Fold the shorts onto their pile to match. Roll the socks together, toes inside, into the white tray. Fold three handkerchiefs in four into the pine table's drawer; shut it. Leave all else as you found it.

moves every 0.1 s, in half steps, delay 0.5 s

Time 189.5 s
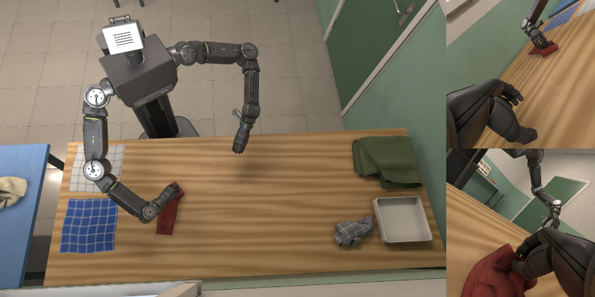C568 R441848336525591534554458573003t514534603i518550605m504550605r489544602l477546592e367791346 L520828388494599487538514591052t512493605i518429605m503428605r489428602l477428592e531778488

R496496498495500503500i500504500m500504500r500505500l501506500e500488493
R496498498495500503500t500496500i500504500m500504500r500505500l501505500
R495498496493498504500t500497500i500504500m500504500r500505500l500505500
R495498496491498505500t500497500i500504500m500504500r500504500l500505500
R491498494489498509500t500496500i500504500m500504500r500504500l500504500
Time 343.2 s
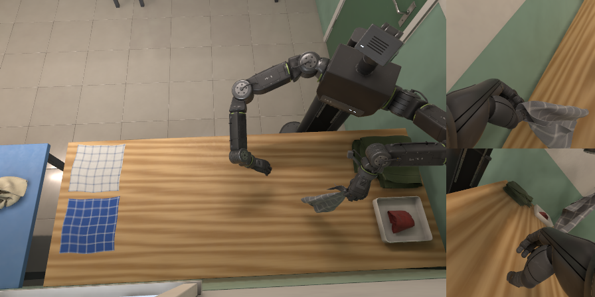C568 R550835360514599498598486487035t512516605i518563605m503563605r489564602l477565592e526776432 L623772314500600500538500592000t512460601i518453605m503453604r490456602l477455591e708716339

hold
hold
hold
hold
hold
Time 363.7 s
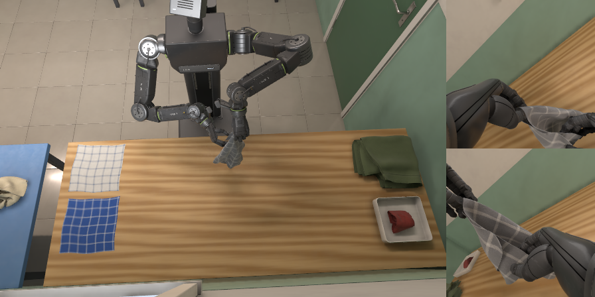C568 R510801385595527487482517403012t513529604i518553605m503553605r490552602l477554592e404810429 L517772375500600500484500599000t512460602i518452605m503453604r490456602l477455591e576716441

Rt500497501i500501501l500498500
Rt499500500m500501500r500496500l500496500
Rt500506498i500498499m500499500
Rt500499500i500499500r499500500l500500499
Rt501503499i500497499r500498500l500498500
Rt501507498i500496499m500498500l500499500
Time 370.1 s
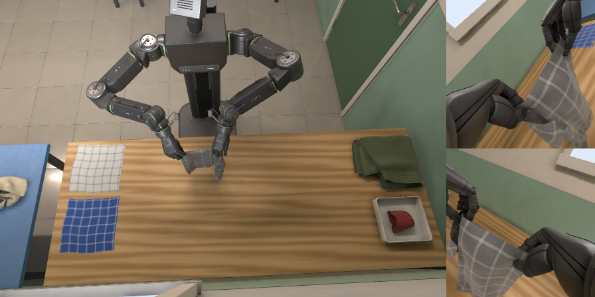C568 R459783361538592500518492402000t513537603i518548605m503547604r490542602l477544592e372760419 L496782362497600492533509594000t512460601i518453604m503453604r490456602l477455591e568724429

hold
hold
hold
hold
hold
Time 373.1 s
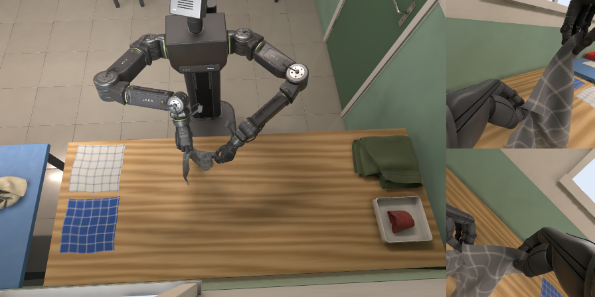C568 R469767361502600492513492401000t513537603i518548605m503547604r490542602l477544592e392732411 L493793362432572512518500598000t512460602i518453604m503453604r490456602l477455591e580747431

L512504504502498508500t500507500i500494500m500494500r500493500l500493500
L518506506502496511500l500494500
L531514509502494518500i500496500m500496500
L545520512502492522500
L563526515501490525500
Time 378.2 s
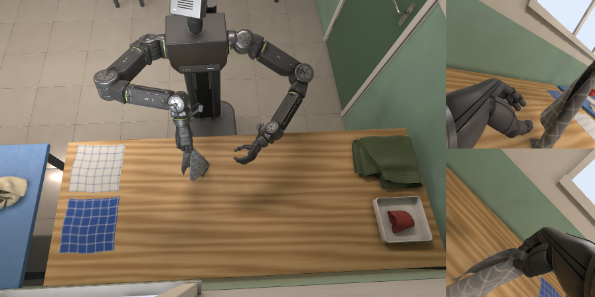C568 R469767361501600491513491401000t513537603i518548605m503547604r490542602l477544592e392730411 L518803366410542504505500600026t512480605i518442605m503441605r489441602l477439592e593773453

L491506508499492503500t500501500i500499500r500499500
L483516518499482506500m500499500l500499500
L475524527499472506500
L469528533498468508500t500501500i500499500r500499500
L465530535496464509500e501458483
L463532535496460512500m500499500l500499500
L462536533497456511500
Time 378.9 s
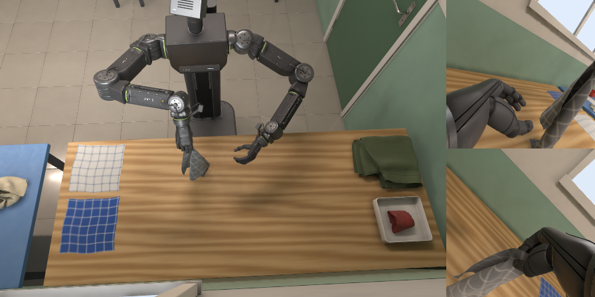C568 R469767361501600492513491401000t513537603i518548605m503547604r490542602l477544592e392730411 L517805367409541501501500600027t512480605i518441605m503441605r489440602l477439592e593773454

L460540530499452510500t500501500i500499500r500499500
L457540522497454511500
L453540515495456510500
L445540510493458511500e439568443
L439542507492456514500t501501500m500499500l500499500e424580441
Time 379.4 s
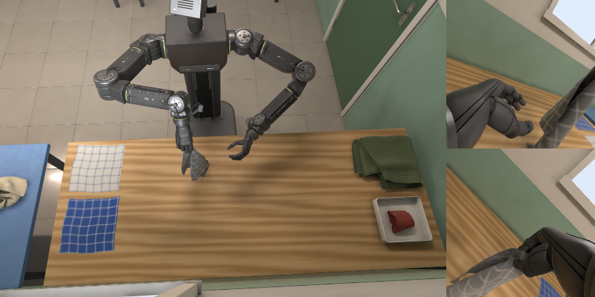C568 R469767361501600491513491401000t513537603i518548605m503547604r490542602l477544592e392730411 L511810372409535478477502597029t512481605i518440605m503440606r489439602l477438592e594767453

L435540505491456515500e413592450
L437536504489456516500e409606471
L448526499490464514500e422596487
L460516496492472510500e438576498
L472508485e457552503
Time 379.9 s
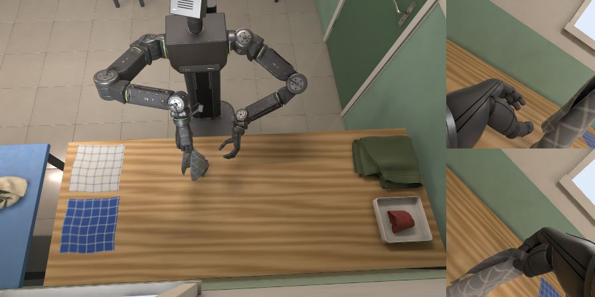C568 R469767361501600491513491401000t513537603i518548605m503547604r490542602l477544592e392730411 L501819375418527449447501585030t512482605i518439605m503439606r489438602l476437592e587775444

L480504475e468538506
L485502472e479526504
L489502474e483518503
L495500484
L498500492
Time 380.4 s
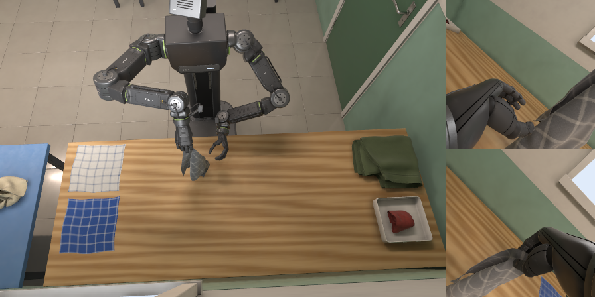C568 R469767361502600491513491401000t513537603i518548605m503547604r490542602l477544592e392730411 L491824374433516428427501568031t513483605i518439605m503438606r489438602l476436592e571794438

hold
hold
hold
hold
hold
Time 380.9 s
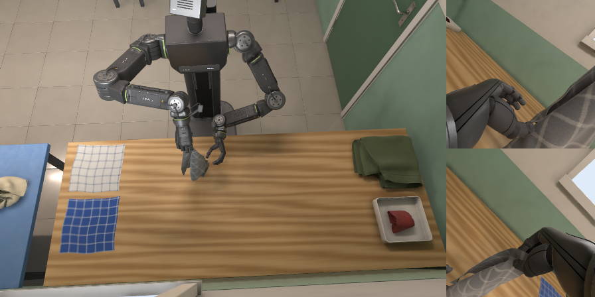C568 R469767361502600491513491401000t513537603i518548605m503547604r490542602l477544592e392730411 L488825368434515427426501567031t513483605i518439605m503438606r489438602l476436592e566799439

L501498502
hold
hold
L501498502
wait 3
L497500499
L494502494e490512504
L489502490e487518506
L489502486e484518505
L489502486
L488500484
L489500483
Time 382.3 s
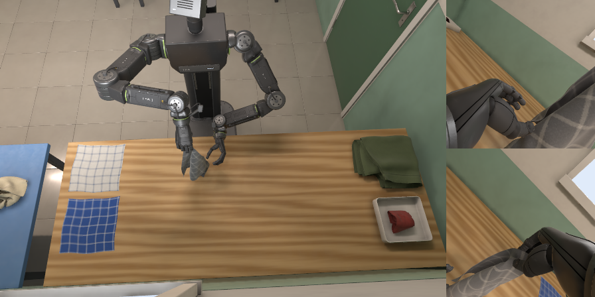C568 R469767361502600491513491401000t513537603i518548605m503547604r490542602l477544592e392730411 L488825368434515427426501567031t513483605i518439605m503438606r489438602l476436592e566800439

L491500482t500499500m500501500l500501500
L495498480
L495496480i500501500r500502500l500503500
L496494479t500499500m500501500r500501500l501501500
L497494480r500502500l501502500
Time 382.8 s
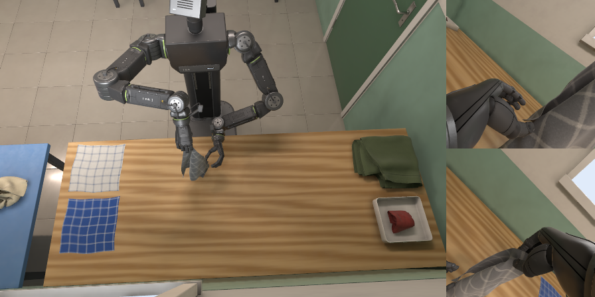C568 R469767361502600491513491401000t513537603i518548605m503547604r490542602l477544592e392730411 L486826364434515427426501567031t513483605i518439605m503438606r489438602l476436592e563802439

L498494482t500495499i500503499m500502499r500506500l500505500
L499496487t500499500i500501500m500501500r500501500l500501500
Lm500501500l500499500
hold
hold
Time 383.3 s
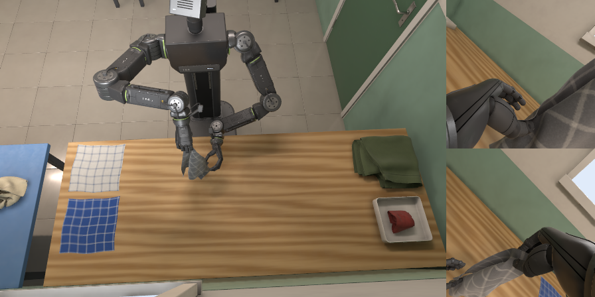C568 R469767361502600491513491401000t513537603i518548605m503547604r490542602l477544592e392730411 L485826360434515427426501567029t513482605i518440605m503440606r489440602l477438592e561802437

hold
hold
hold
hold
hold
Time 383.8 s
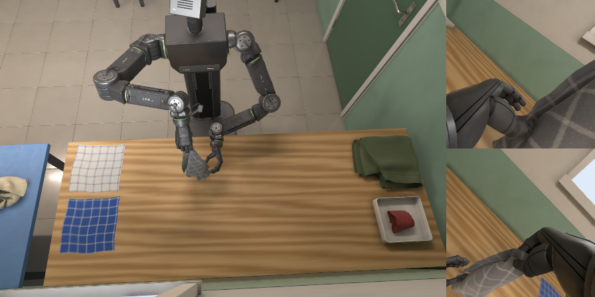C568 R469767361502600491513491401000t513537603i518548605m503547604r490542602l477544592e392730411 L484825357434515427426501567027t513480604i518441605m503441605r489441602l477439592e560802436

hold
hold
hold
hold
hold
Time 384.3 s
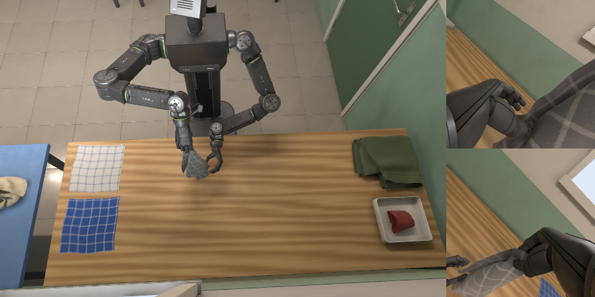C568 R469767361502600491513491401000t513537603i518548605m503547604r490542602l477544592e392730411 L484825357434515427426501567027t513480604i518441605m503441605r489441602l477439592e560802436

hold
hold
hold
hold
hold
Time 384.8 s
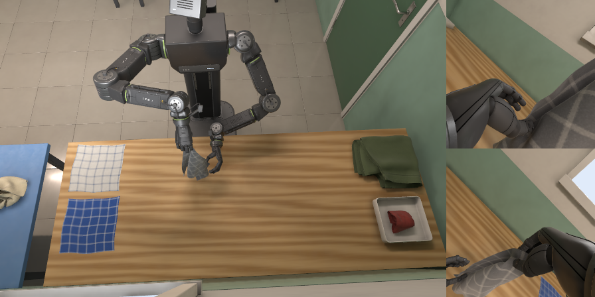C568 R469767361502600491513491401000t513537603i518548605m503547604r490542602l477544592e392730411 L484825357434515427426501567027t513480604i518441605m503441605r489441602l477439592e560802436

hold
hold
hold
hold
hold
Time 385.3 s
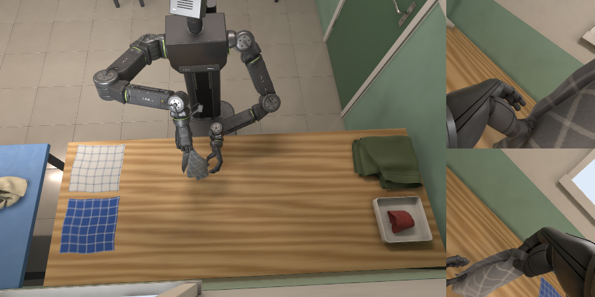C568 R469767361502600491513491401000t513537603i518548605m503547604r490542602l477544592e392730411 L484825357434515427426501567027t513480604i518441605m503441605r489441602l477439592e560802436

hold
hold
hold
hold
hold
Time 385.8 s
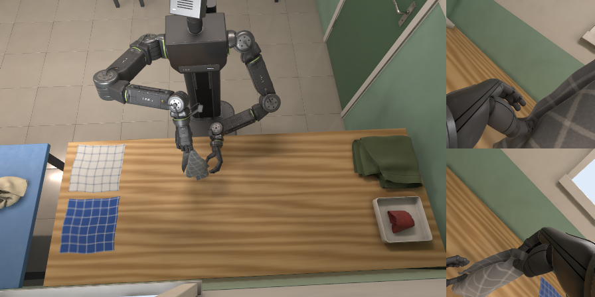C568 R469767361502600491513491401000t513537603i518548605m503547604r490542602l477544592e392730411 L484825357434515427426501567027t513480604i518441605m503441605r489441602l477439592e560802436

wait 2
L498498501t500499500i500501500r500503500l500503500
L496498500t500494499i500503499m500502499r500506500l500506500
L496496500t500498500i500503500m500502500r500502500l500502500
L496496500t500498500i500502500m500501500r500504500l500504500
L496496500t500495499i500503500m500502500l500503500
L494498501t500497500i500503500m500504500r500502500l500502500
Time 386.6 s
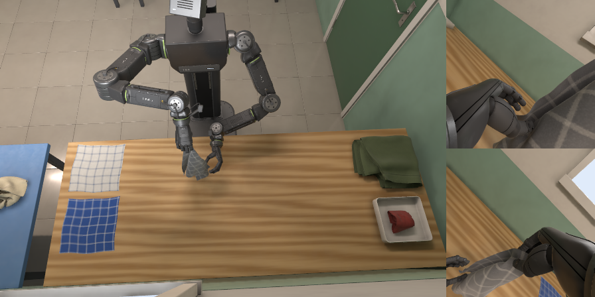C568 R469767361502600491513491401000t513537603i518548605m503547604r490542602l477544592e392730411 L484825357434515427426501567027t513480604i518441605m503441605r489441602l477439592e560802436

Lt500497499m500501499r500503500l500503500
Lt500501501m500501500r500499500l500499500
Lt500499500i500501500r500503500l500503500
Lt500495499i500503499m500502500r500503500l500503500
L498498501t500498500i500502500m500504500r500501500l500501500
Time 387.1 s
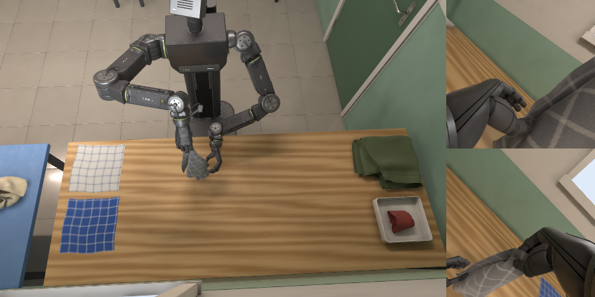C568 R469767361502600491513491401000t513537603i518548605m503547604r490542602l477544592e392730411 L483825357434515427426501567019t513475604i518445605m503443605r489447602l477445592e559802435

Lt500498500m500501500r500502500l500502500
Lt500494498i499504499m500501499
Lt500501500i499500500m500499500r500501500l500501500
Lt500496499i500502499m500502500r500503500l500502500
L499498503t499503502i500500501m500500501r500499500l500499500
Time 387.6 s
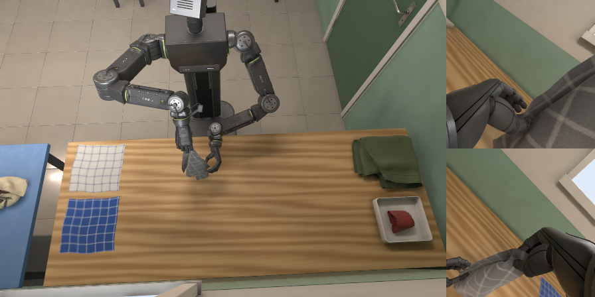C568 R469767361502600491513491401000t513537603i518548605m503547604r490542602l477544592e392730411 L483825357434515427426501567015t513473604i518447605m503445605r489449602l477447592e559802435

Lt500503501i500499500m500499500r500501500l500501500
Lt500498500i500502500m500501500r500501500l500502500
L499498503t500500501i500501500m500502500r500499500l500499500
Lt500498500i500503500m500504500r500501500l501500500
L498498501m500504500
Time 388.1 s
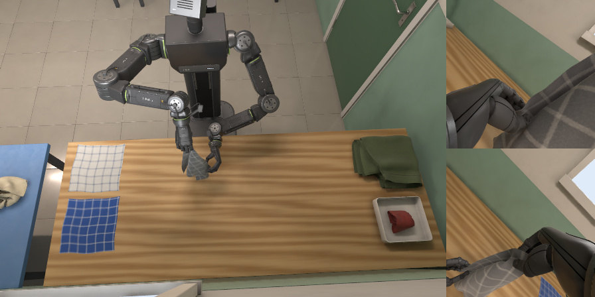C568 R469767361502600491513491401000t513537603i518548605m503547604r490542602l477544592e392730411 L483825357434515427426501567009t513470603i517450605m503447605r489451602l477449592e558802435

Lt500495499m500501500r500504500l500504500
Lt500499500m500501500r500501500l500501500
Lt500497499r500503500l500504500
Lt501494498i500503499m500502499r500503500l500503500
Lt501488496i500506498m500503499
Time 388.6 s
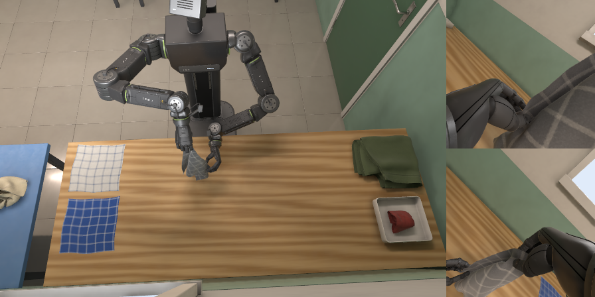C568 R469767361502600491513491401000t513537603i518548605m503547604r490542602l477544592e392730411 L483825357434515427426501567006t513470604i517452605m503450605r489452602l477450592e558802435

Lt501488496i500506498m500503499
L499498503t501490496i500506498
Lt501491496m500503499r500501500l500501500
Li499507497
hold
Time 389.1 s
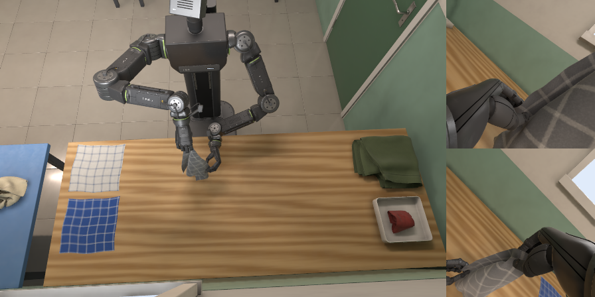C568 R469767361502600491513491401000t513537603i518548605m503547604r490542602l477544592e392730411 L482825357434515427426501567000t513464603i517454605m503452604r489456602l477454592e558802435

Li499507498
hold
L501498502
hold
Lt501491496i500507497l500501500
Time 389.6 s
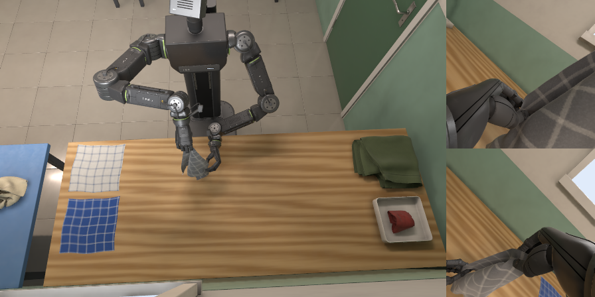C568 R469767361502600491513491401000t513537603i518548605m503547604r490542602l477544592e392730411 L482825357434515427426501567000t513462602i517453605m503454604r489457602l477456592e558802435

hold
hold
hold
hold
hold
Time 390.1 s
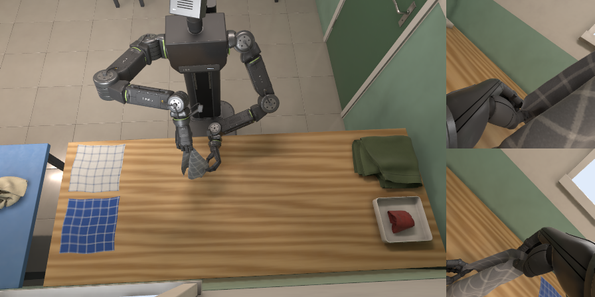C568 R469767361502600491513491401000t513537603i518548605m503547604r490542602l477544592e392730411 L482825357434515427426501567000t513463603i517454605m503455604r489457602l477456592e558802435

hold
hold
hold
hold
hold
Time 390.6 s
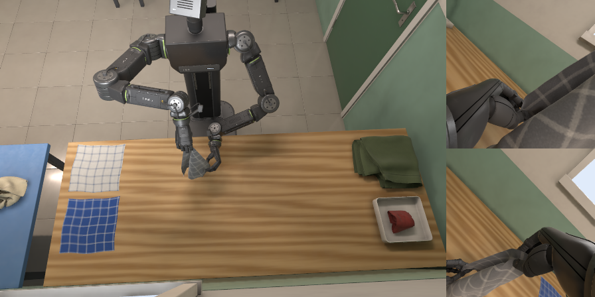C568 R469767361502600491513491401000t513537603i518548605m503547604r490542602l477544592e392730411 L482825357434515427426501567000t513462602i518454605m503455604r489457602l477457592e558802435

hold
hold
hold
L499498503e499488487
Le498468471
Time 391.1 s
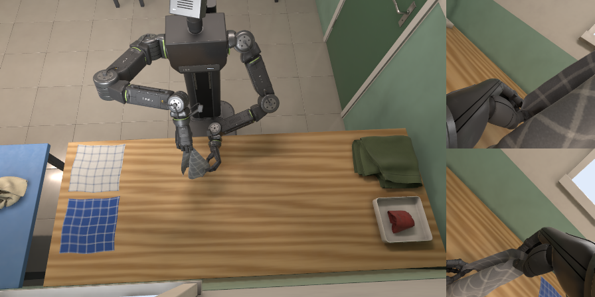C568 R469767361502600491513491401000t513537603i518548605m503547604r490542602l477544592e392730411 L482825357434515427426501567000t513462602i518454605m503455604r489457602l477457592e558802435

Le496448455
L498498501501500502500e492438449
Le486432447
R499502503 L509494504502504499500e502436461
R499506503e501496502 L526488508504512495500e529442482
R498510504501502497500e498494504 L543480513505522492500e560446505
R498512504e494492506 L555476517506530491500e581442521
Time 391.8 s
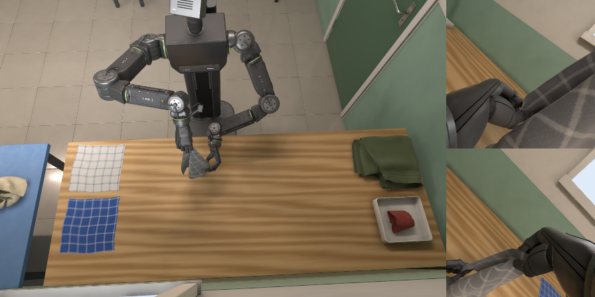C568 R469767361502600491513491401000t513537603i518548605m503547604r490542602l477544592e392730411 L482824357434515427426501567000t513462602i518454605m503455604r489457602l477457592e558798432

R497512502500500496500e491496505 L562470521507534489500
R497516502501500494500e491496505 L564468519507538489500
R494516501500500493500e491496505 L559466515507538489500
R492516502e490496506 L553468510507538489500
R491512501500500496500e490498506 L545466505507538489500
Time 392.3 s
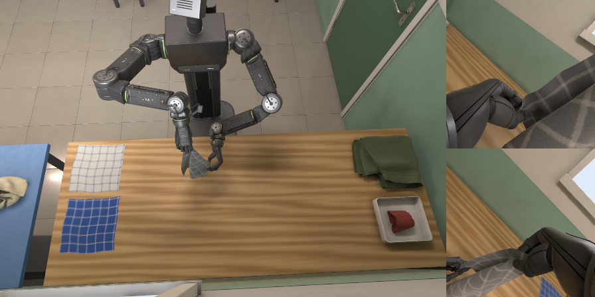C568 R469768361502600492513491401000t513537603i518548605m503547604r490542602l477544592e392729412 L486823358429518432431501573000t513462602i518454605m503455604r489458602l477457592e565783426

R491512501501500494500e489504505 L539466502504540488500
R488510500500500493500 L535464500503542489500
R486512499502500492500 L532464499503544489500
R486510499500500493500 L529464498503542489500
R486510499500500493500 L523464500503542486500
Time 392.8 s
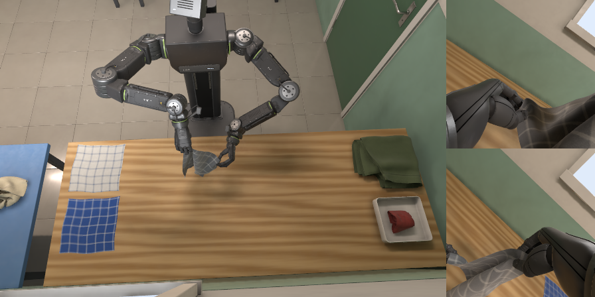C568 R468771361506600492512491401000t513537603i518548605m503547604r490542602l477544592e390728413 L497817362416526452450501587000t513462602i518454605m503455604r489458602l477457592e579772433

R485508498500500493500 L522466498503538486500
R482510497 L523466495503534486500
R482510497501500494500 L520464497501528483500
R482510497501500494500 L507460500499520475500
R479510496500500493500 L498456501496510467500
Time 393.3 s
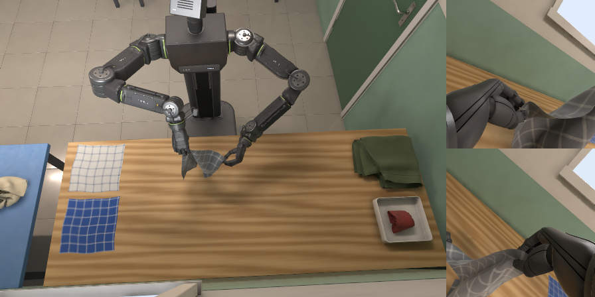C568 R466774360510599493512492401000t513537603i518548605m503547604r490542602l477544592e387730414 L504810362408534479478501598000t513462602i518454605m503455604r489458602l477457592e588766441

R475510494500500493500 L493452500494502459500
R472510496500500493500 L491450496494498457500
R471510495500500493500 L490448495493496455500
R471510495500500493500 L490448492493496455500
R470510493500500493500 L490448492493496455500
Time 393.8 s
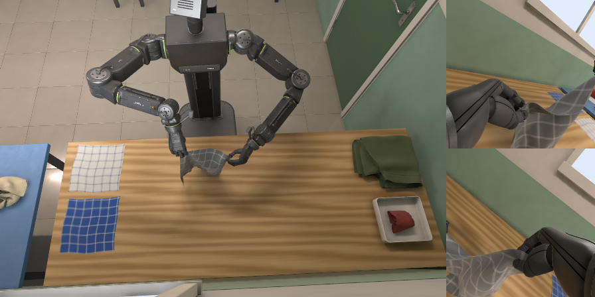C568 R463776359515599493511492401000t513537603i518548605m503547604r490542602l477544592e383733415 L508804362411545502502500600000t513462602i518454605m503455604r489458602l477457592e589775447

R472510493500500493500 L489450490493496458500
R472512493500500493500 L489452490494496459500
R474510495500500493500 L489456490493496462500
R475508494501500494500 L490460492495498465500e472458470
R479506496501500494500 L491466494497498472500e475462475
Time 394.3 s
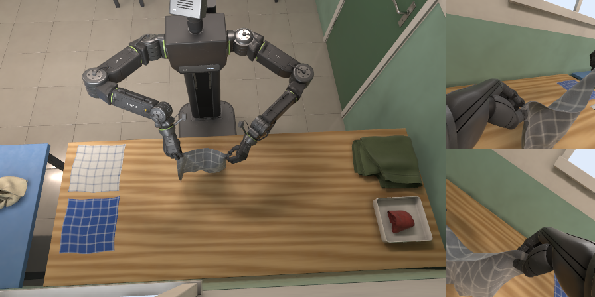C568 R457779358520598494511491401000t513537603i518548605m503547604r490542602l477544592e378736418 L507795361429570500503503600000t513462602i518453605m503455604r489458602l477457592e589759441

R483506496 L493472497497498476500
R487504498 L496480498497498483500
hold
hold
hold
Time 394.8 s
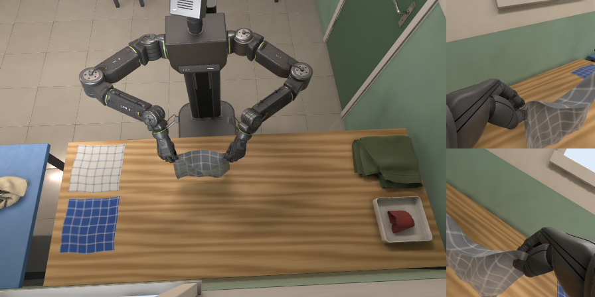C568 R452781356525597494511491401000t513537603i518548605m503547604r490542602l477544592e373739421 L506786358452587495501507600000t513461602i518453605m503455604r489458602l477457592e584751435

L499498503
hold
hold
hold
R502498503
